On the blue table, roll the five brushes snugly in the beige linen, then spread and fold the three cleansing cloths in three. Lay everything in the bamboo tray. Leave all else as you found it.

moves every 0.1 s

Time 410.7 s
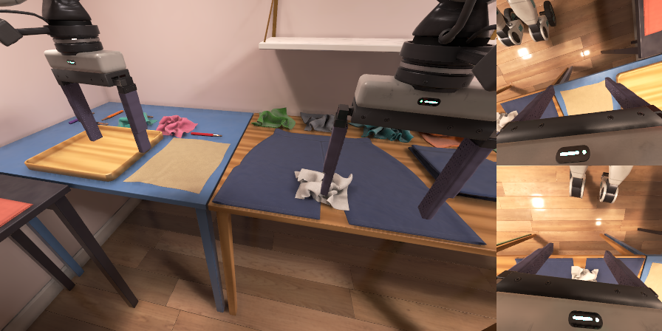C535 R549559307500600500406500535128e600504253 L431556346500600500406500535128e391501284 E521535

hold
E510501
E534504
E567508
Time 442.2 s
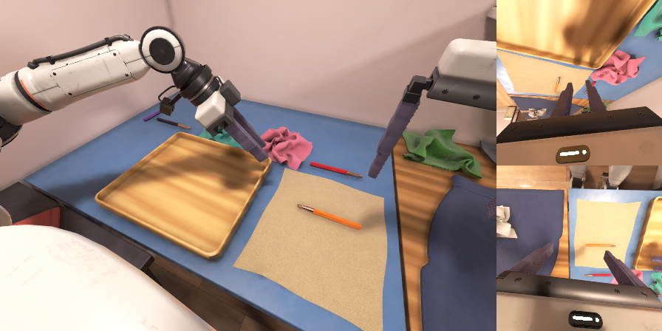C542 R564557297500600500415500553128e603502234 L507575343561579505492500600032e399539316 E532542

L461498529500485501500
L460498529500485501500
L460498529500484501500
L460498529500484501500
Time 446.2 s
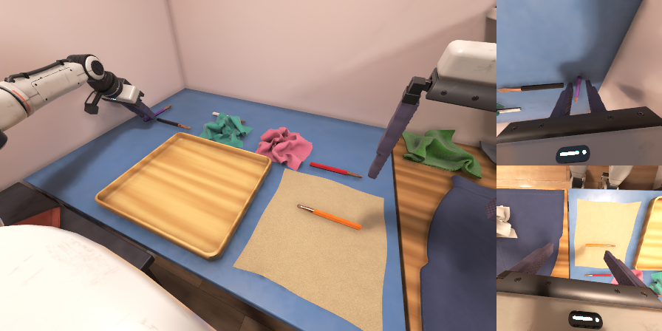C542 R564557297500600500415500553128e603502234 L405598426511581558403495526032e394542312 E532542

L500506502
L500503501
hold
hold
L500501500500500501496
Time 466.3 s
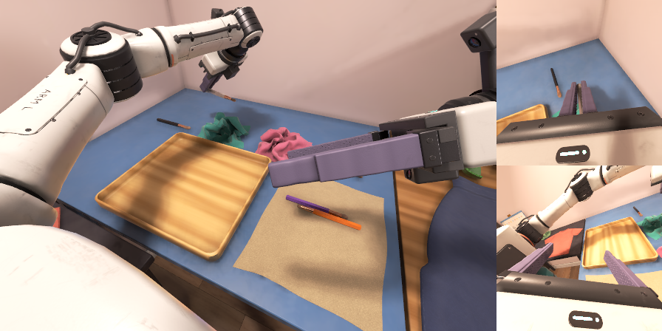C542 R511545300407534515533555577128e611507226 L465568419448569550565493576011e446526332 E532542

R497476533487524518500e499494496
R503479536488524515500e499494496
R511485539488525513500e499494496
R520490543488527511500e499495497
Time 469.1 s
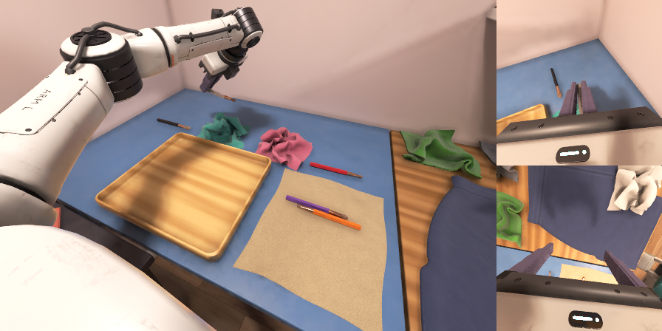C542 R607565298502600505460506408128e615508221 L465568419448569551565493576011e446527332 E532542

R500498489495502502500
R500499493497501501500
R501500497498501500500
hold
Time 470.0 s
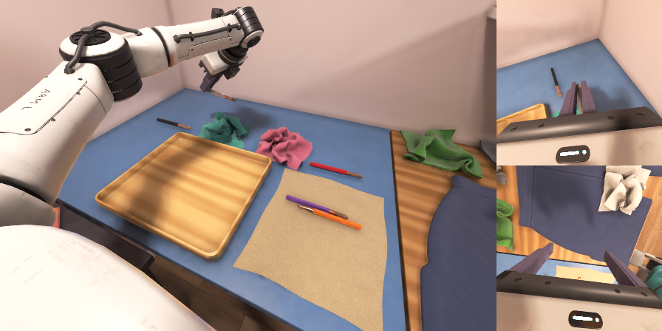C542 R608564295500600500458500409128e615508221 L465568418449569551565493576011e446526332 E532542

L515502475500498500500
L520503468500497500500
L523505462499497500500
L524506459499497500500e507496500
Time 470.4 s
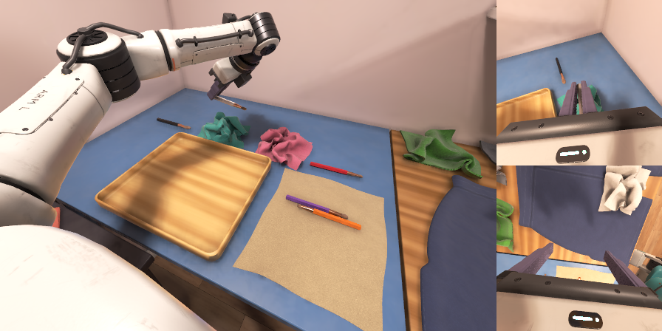C542 R608564295500600500458500409128e615508221 L474569405447569549563493578011e445527332 E532542

L525505458499496500500e512488498
L526504457499496500500e516482496
L526505457499496500500e518479494
L525505457499496500500e523478493
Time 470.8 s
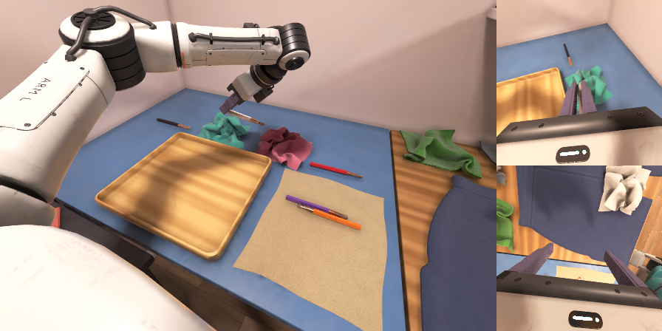C542 R608564295500600500458500409128e615508221 L485572386445569547559493581011e451520331 E532542

L525505457499496500500e526478491
L525505458499496500500e528477488
L525505458499496500500e531478486
L526504457499496500500e532480484
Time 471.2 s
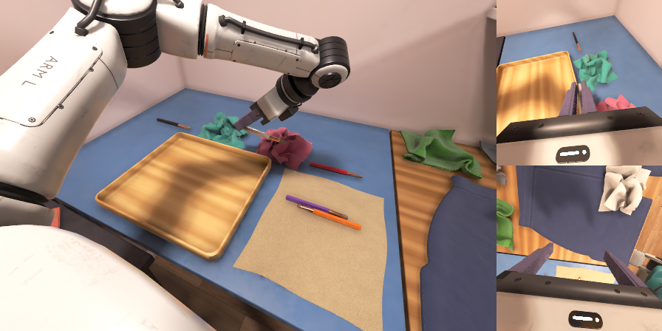C542 R608564295500600500458500409128e615508221 L496574367442569543554493584011e463510326 E532542

L525504458499496500500e531487485
L525505459499496500500e531491484
L524507460498497500500e529495485
L523508461499497500500e526501488
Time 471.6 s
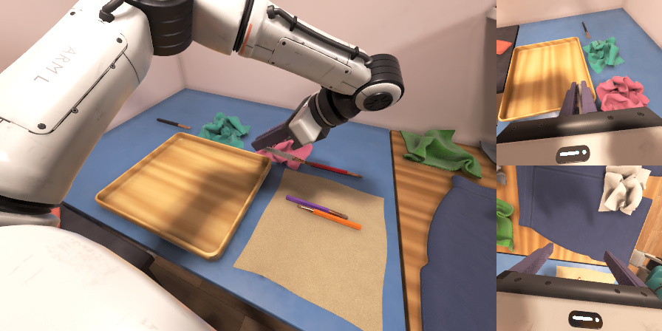C542 R608564295500600500458500409128e615508221 L507576349439569540550494586011e477505319 E532542

L519510465499497500500e524502488
L516513469499497500500e524500485
L515515471500497500500e522503487
L514516473500497499500e519507491
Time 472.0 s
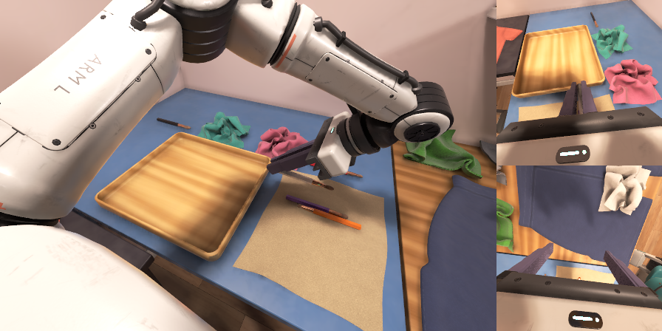C542 R608564295500600500458500409128e615508221 L515582334437569537546494589011e488506313 E532542

L512517475499497499500
L511517476
L510517479500498500500
L508516484
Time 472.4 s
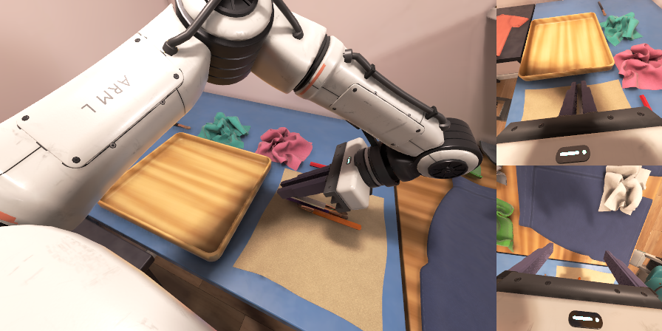C542 R608564295500600500458500409128e615508221 L520589324436569534543494590011e495511310 E532542

L506515491
L503514496
L501513499
L501511501
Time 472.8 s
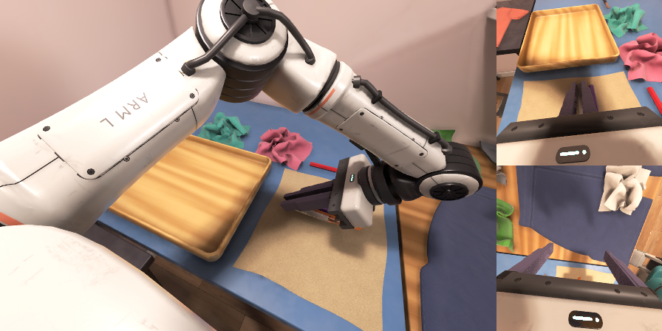C542 R608564295500600500458500409128e615508221 L522595321436569534542494590011e498516309 E532542

L501508501
L501506501
L500503501e501498498
hold
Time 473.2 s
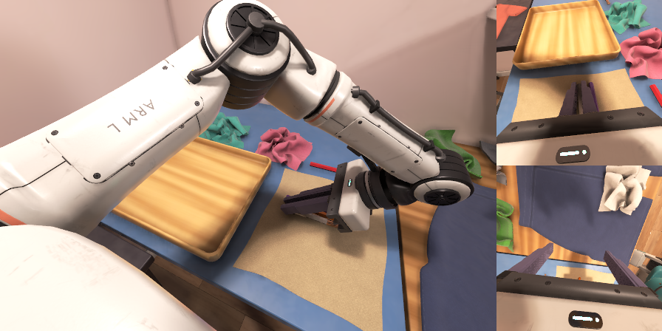C542 R608564295500600500458500409128e615508221 L522598322436569534542495590011e499517309 E532542

hold
hold
L500500500500499500509
hold
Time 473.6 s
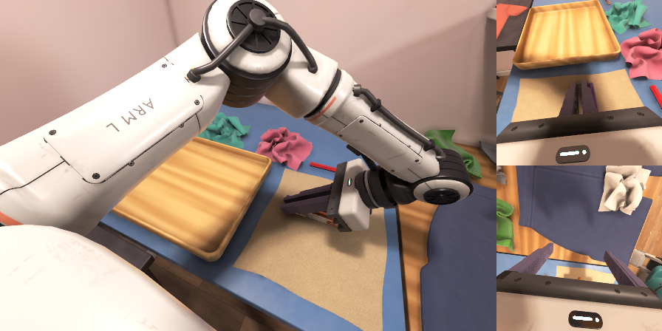C542 R608564295500600500458500409128e615508221 L522598322436569533542494591011e499517309 E532542

hold
hold
hold
hold
L500495500
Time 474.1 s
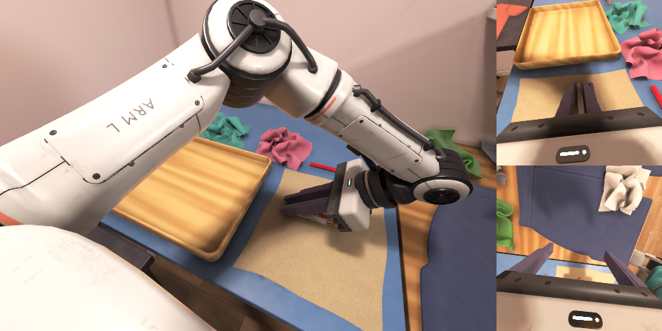C542 R608564295500600500458500409128e615508221 L522598322436569533542494591020e499517309 E532542

L500490500
L500484500
L499480502
L495478506499500500500
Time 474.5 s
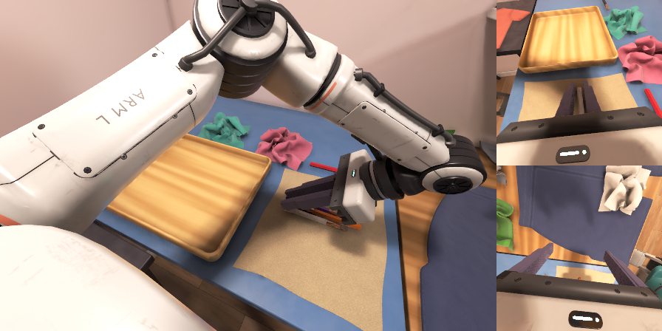C542 R608564295500600500458500409128e615508221 L522592322436569534542494591020e497513309 E532542

L491479510499500499503
L484483517499501498500
L476486525498501498505e470483514
L472488531497500497500e464485516
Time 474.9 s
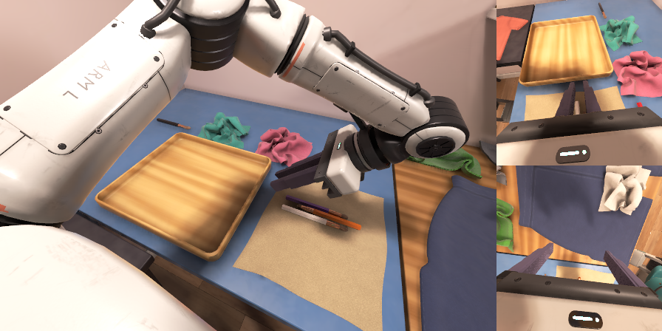C542 R608564295500600500458500409128e615508221 L515584329439572533543495590025e487507313 E532542

L469489533497500497500e460488516
L468490534497500497500e459491515
L468490534497500497504e460493513
L469490535497500497500e460495510
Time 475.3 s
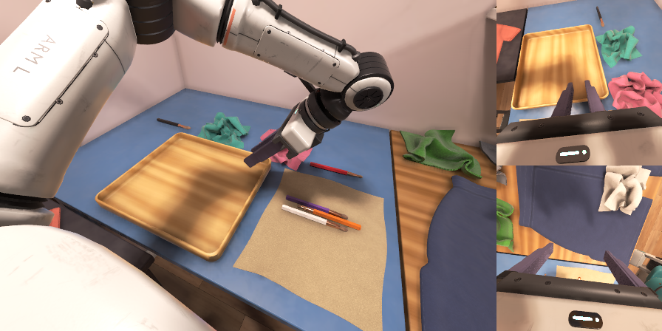C542 R608564295500600500458500409128e615508221 L501579344443577529542498591029e469502320 E532542

L469490534497501496500e461497508
L468490534498501497500e462498506
L468491534498500497505e466499504
L469493534498500497500
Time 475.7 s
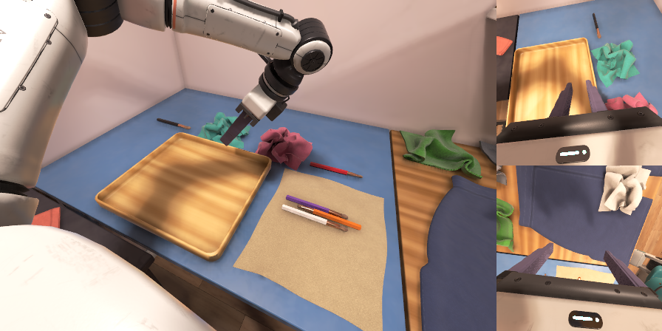C542 R608564295500600500458500409128e615508221 L487575360447581526543499590034e452501323 E532542

L469495533498501497500
L469499532499501498500
L469504531499500498500e478507502
L469508531499500498500
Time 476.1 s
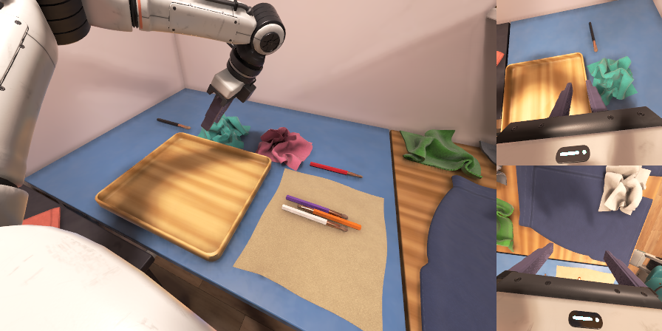C542 R608564295500600500458500409128e615508221 L473575374451584523543500590034e440504324 E532542

L469509531e479516505
L469510529500500499500
L469510529500500498500e482517504
L469510530500500498500e484519504
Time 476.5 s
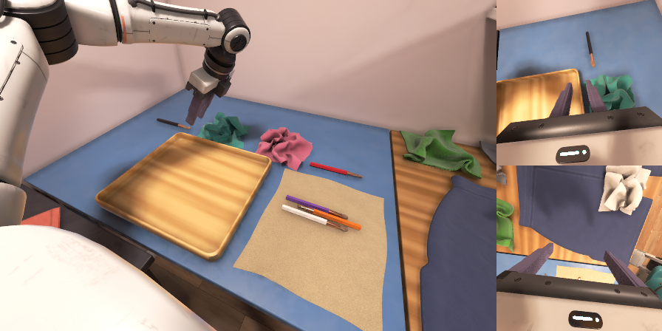C542 R608564295500600500458500409128e615508221 L459579387453585522543500590034e432511326 E532542

L469511530
L469510530500500499500
L470509530500501498500e493517504
L470510530500501498500
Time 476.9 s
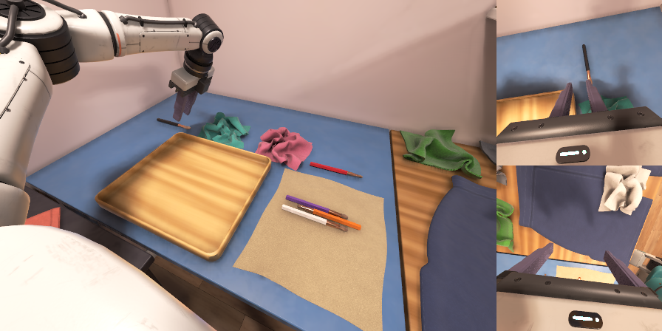C542 R608564295500600500458500409128e615508221 L445583401455587521543500590034e428519328 E532542

L469511529500500499500
L472509528500500499500
L475508525
L481506520500501499500
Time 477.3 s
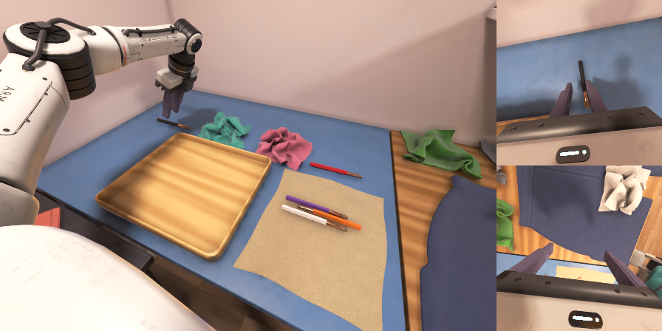C542 R608564295500600500458500409128e615508221 L431588412457588520543501590034e431525330 E532542

L488504514
L495502507
L499500503501500500500
hold
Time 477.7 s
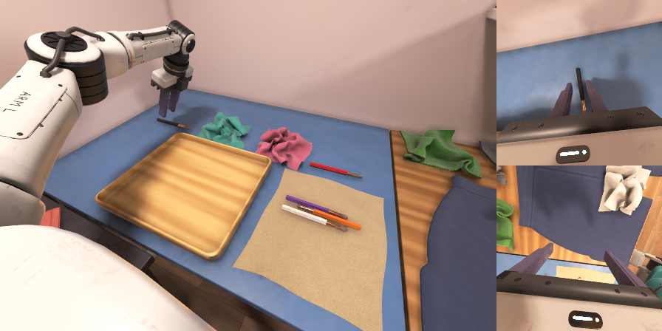C542 R608564295500600500458500409128e615508221 L428589416458588520544500590034e434527331 E532542

L501500500
hold
hold
L500502500
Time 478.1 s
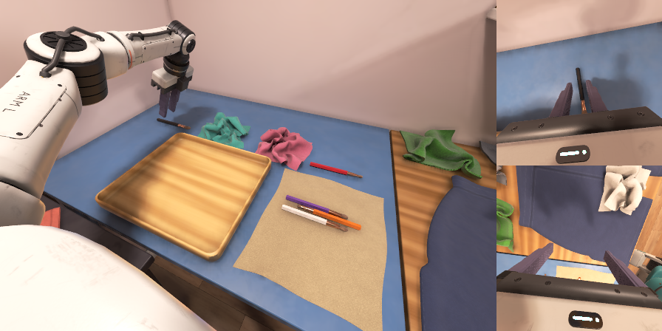C542 R608564295500600500458500409128e615508221 L428589416458588520544500590034e434527331 E532542

L500505500
L500509500
L499511500
L499513500
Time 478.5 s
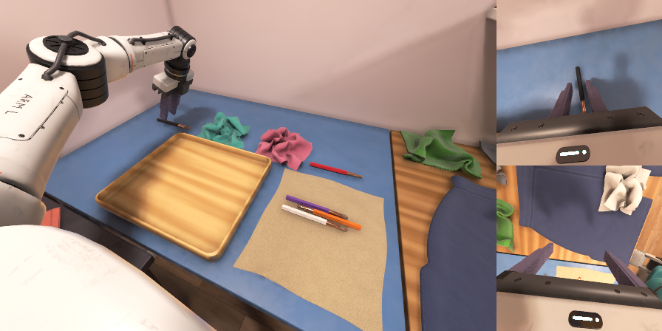C542 R608564295500600500458500409128e615508221 L428592416458588520544500590034e433529331 E532542

L500514500
L500513500
L500511501
L500509500
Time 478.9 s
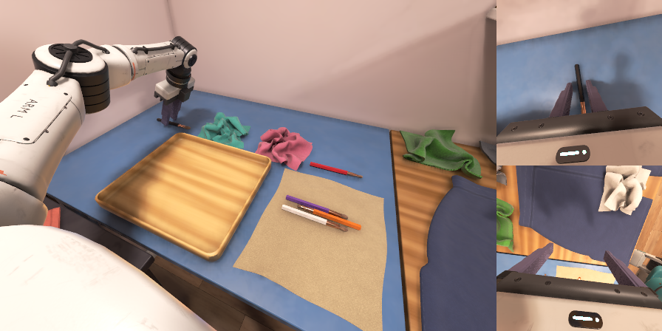C542 R608564295500600500458500409128e615508221 L428598416458588520544500590034e433531332 E532542

L500507500
hold
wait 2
L500501500500500500496
hold
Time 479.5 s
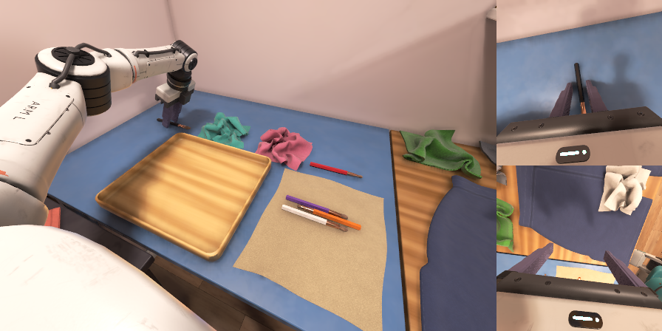C542 R608564295500600500458500409128e615508221 L428600416458588521544500590034e433532332 E532542

hold
L500501500500500500496
hold
L499501500500500500496
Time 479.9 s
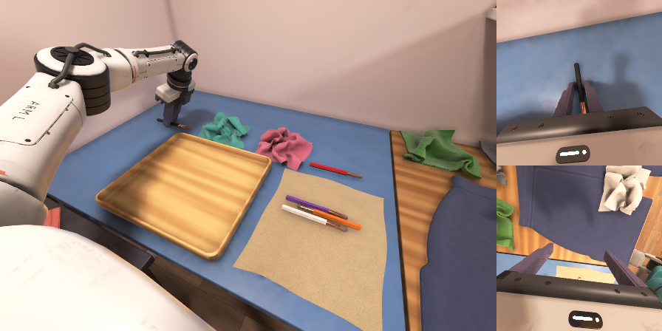C542 R608564295500600500458500409128e615508221 L428600416458588521544500590026e433532332 E532542

hold
L499501500500500500496
hold
L500501501500500500496
